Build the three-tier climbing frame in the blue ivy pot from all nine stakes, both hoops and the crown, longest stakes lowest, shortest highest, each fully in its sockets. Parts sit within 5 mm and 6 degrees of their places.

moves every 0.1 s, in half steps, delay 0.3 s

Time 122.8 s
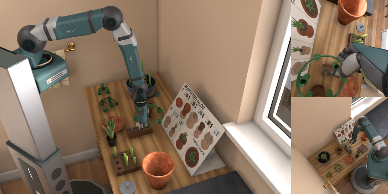C536 R487747547514580559482560422041t515518624i521574625m504573625e457603535

R490468608500494500500
R490470608500494500500
R490470606500494500500
R490470606500494500500
R492470607
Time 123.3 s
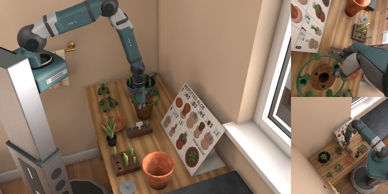C536 R484738576510580559487560421041t515518624i521574625m504573625e451597556

R490470608500496500500
R489468607
R489468607
R492470607
R492470607
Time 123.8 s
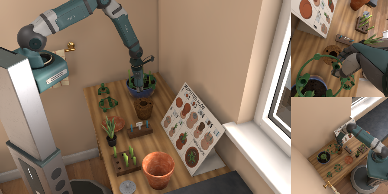C536 R481731605507580560490560421041t515518624i521574625m504573625e442593572

R489470607500502500500
R489472601
R491478592502502499500
R495496568502502499500
R497524537500504500500
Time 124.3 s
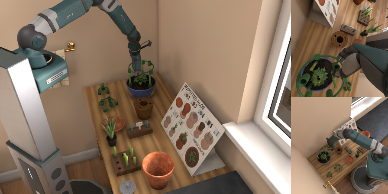C536 R478722633508580559489560421040t515518624i521574625m504573625e433595585

R499530514
R500516503
hold
R499500498502500499500
R500500500
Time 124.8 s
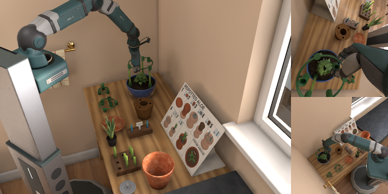C536 R477725646509580559487560421040t515518624i521574625m504573625e430603591

hold
hold
hold
R499506498502498499500
R497512497
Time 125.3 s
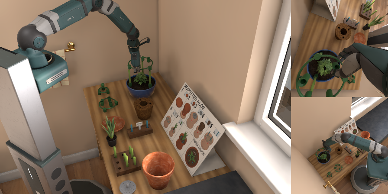C536 R477725646509580559487560421040t515518624i521574625m504573625e430603591

R497516497
R499518498500498500500
R500522500
R500524500
hold
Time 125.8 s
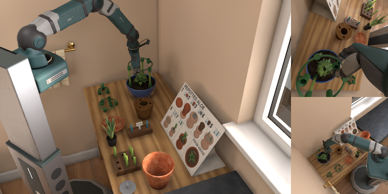C536 R476728645509580560489561421040t515518624i521574625m504573625e430604591

R499504498
hold
hold
hold
R502500499t501506499i499496499m500497499
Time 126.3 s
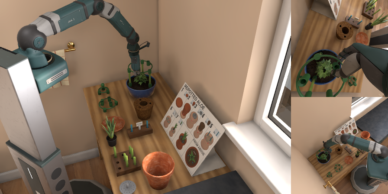C536 R476731645509580560489561421040t515518624i521574625m504573625e430608592

Rt500502500i500499500m500499500
R500498497t500499500i500501500m500501500
Rt500497500i500503500m500504500
R500498497500502500500t500495500i500505500m500506500
R499498496t500493500i500508500m500509500
R499492498t500495500m500506500
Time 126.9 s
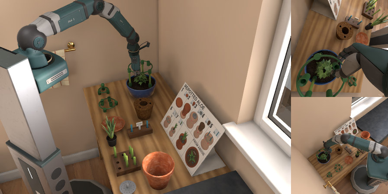C536 R476731645509580560489561421043t515517625i521575625m504574626e430607592

R499484498i500504500
R500464500
R500446500
R499442498
R500450500
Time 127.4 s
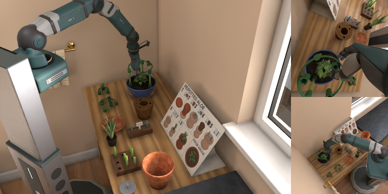C536 R476729644509580560488561421057t515511625i521583625m504583625e430605591

R500470500
hold
hold
hold
hold
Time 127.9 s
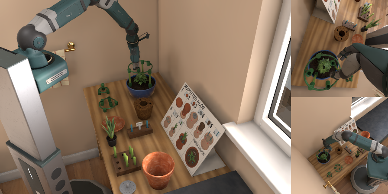C536 R476717644509580560488561421057t515510625i521583625m504583625e429595590

R500494500
R501482502e500482500
R500466500e500466500
R500458500e500458500
R500460500e500460500
R500472500e501470502
R500490500
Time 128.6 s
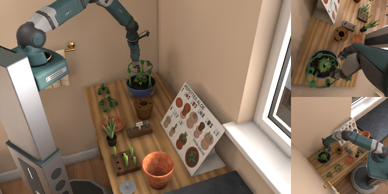C536 R476713644509580560488561421057t515510625i521583625m504583625e429591590

R500498500
hold
hold
hold
R499508472503490497500t500509500i500491500m500491500
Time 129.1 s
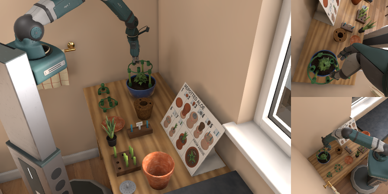C536 R476707644509580560488561421057t515510625i521583625m504583625e429585590

R499520443505478493500t500513500i500488500m500488500
R497526416506470492500i500488500m500488500
R495532402507466489500t500511500m500494500
R495534396505464488500t500503500i500495500m500494500
R496536393504464486500t500504500i500496500
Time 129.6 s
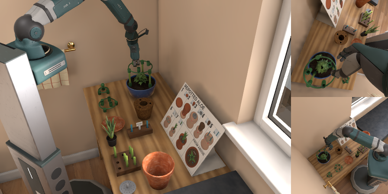C536 R476710637505578563499563422040t515519625i521574625m504574626e430583587

R496536390503466485500t500502499i500498499m500498499
R496536390501466483500t500507498i500496499m500498499
R496536390499466483500t500501500i500499500m500499500
R494536392496468483500i500500501m500500501
R494536392494470481500
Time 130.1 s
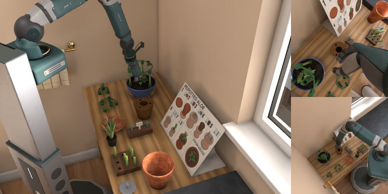C536 R474719609494575565531564430025t515527624i521567625m504567625e438579577

R493536390492472481500
R495534389490472479500
R493536390487472479500
R494536392484474482500
R494534392483476483500
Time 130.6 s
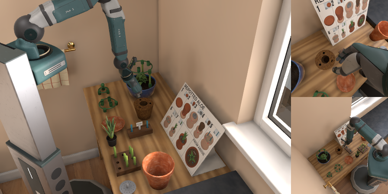C536 R473729580489580559561553440024t515527624i521566626m504566626e448584562

R494534392480478483500
R493534390479478481500
R491536392476478484500
R493536393474478485500
R493534393471478485500
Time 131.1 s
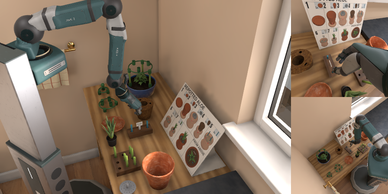C536 R472739551491589544581532451024t515527624i521566626m504567626e456594543

R491534392468480488500
R491534392468480490500
R492534399467482492500
R492528417472484495500
R493520440479490497500
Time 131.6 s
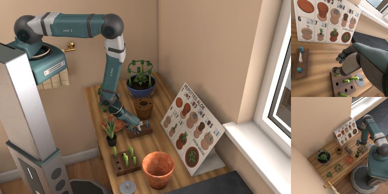C536 R470748523497598519592510463024t515527624i521566626m504567626e458606520

R497510466487494498500
R497504487
hold
hold
hold
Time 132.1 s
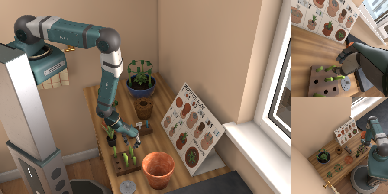C536 R469754506500600500596500473024t515527624i521566626m504567626e456614506

R502516499t500505500i500494500m500494500
R502534499
R502540499t500505500i500494500m500494500
R502534499t500505500i500494500m500494500
R500520500t500505500i500494500m500494500
Rt500505500i500494500m500494500
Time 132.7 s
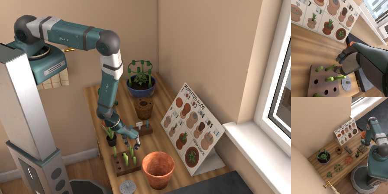C536 R469757506500600500596500473017t515530625i521562626m504562626e455618506

R500500500t500505500i500493500m500493500
Rt500503499i500497499m500498499
Ri499498498
R500496500m500500498
R500470500i500500498
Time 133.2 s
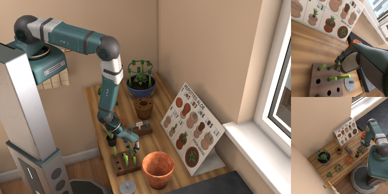C536 R469762505500600500596500472005t515535625i521555626m504555627e455622506

R501440502
R501416510500498500500
R502402524500494500500
R506406547500486500500
R511420572500478500500
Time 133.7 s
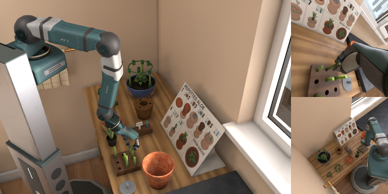C536 R469756505500600500596500472005t515535624i521555625m504556625e455616506

R514442590500472500500
R516458605500470500500
R515468610501468502500
R517472612501468502500
R517474615500468500500
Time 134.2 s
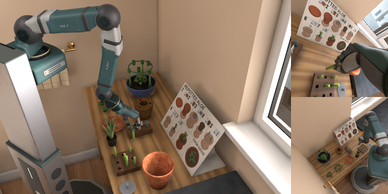C536 R471734520500600499599499487005t515535624i522555625m504556625e457594518

R517474615500470500500
R515474613500470500500
R515474613502472499500
R515472613502474499500
R515472616500474500500
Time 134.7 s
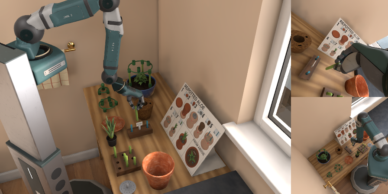C536 R475726548500600499599500516005t515535624i522555625m504556625e454585541

R514474615500474500500
R515472613500476500500
R514472612500478500500
R515472613502480499500
R514474612502480499500
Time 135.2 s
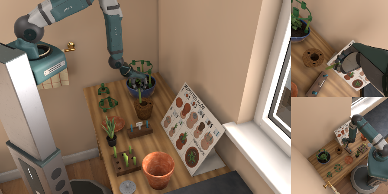C536 R480719577501600499591500540005t515535624i522555625m504556625e447578560

R514474612500482500500
R514472612500482500500
R514472612500484500500
R514472612502484499500
R514472612502486499500
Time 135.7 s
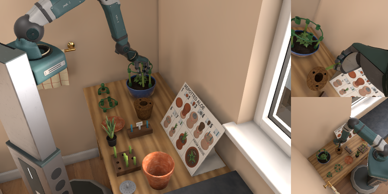C536 R484712607501600499582500557005t515535624i522555625m504556625e439575572

R514472609500486500500
R514474609500486500500
R515474610502488499500
R514474609502488499500
R513474602502490499500
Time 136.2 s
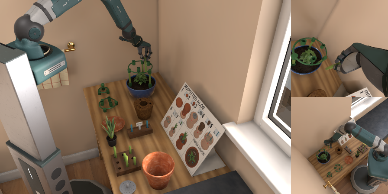C536 R488704636501600498573500569005t515535624i522555625m504556625e433578582

R512482587502492499500
R507508557502494499500
R503528529
R499526511
hold
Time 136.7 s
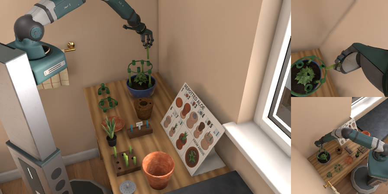C536 R491698663502600499565500576005t515535624i522555625m504556625e429588590

hold
hold
hold
hold
R500504500498498501500
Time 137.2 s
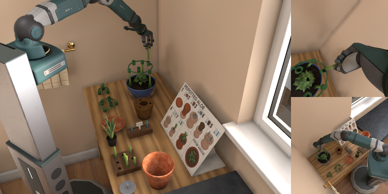C536 R492702667502600499564499576005t515535624i522555625m504556625e429594592

R498510501494498502500
R498516501494498502500
R498518501497498503500
R500518500
R500522500
R502528499500500500500
